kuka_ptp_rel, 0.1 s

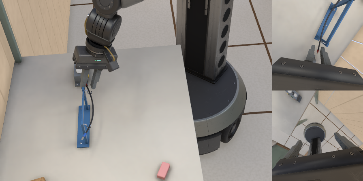R joints 125 26 -82 133 -84 39 -159, 356 -151 288, 0 0 -100, 0 -100 0, 110. L joints 106 7 -124 80 -47 6 41, 656 58 78, 31 -16 -94, 75 -56 34, 20. Torso joints 665. Camera 1246 728 1031, -51 -43 -75, -59 81 -6

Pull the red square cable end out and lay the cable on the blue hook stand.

L: PTP_REL {A1 0.05, A2 0.00, A3 0.03, A4 0.08, A5 -0.04, A6 -0.01, A7 0.06}
